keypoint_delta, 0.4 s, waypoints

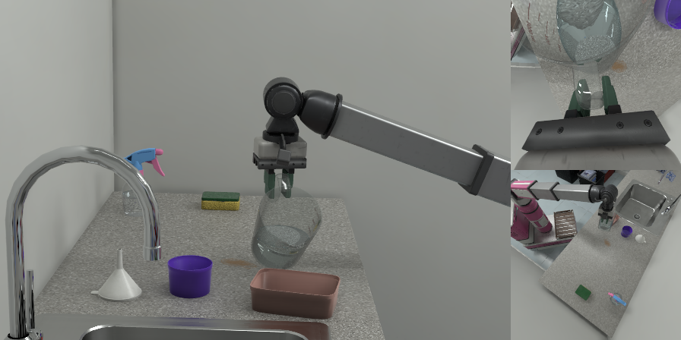R 56 426 1615, -1 100 5, -97 0 -22, 22. Camera 601, 1 23 97, 100 -3 0

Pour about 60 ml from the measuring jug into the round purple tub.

R473488511481500493523500503
